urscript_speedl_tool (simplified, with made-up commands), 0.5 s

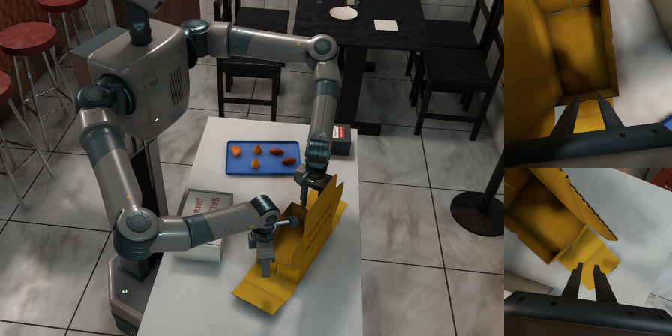R 46 1253 923, 4 100 3, 7 3 -100, 27. L 209 1287 1200, 0 100 0, -84 -1 54, 46. Base. Camera 1371, 0 67 74, 100 0 0

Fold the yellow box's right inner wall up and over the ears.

right: speedl(in_tool([-0.117, 0.118, 0.094, 0.07, 0.07, -1.46]), a=5)
right: rq_move(208)
left: speedl(in_tool([0.001, 0.000, 0.000, 0.00, 0.00, 0.00]), a=5)
left: rq_move(162)
set_base([0.000, 0.000, 0.000])
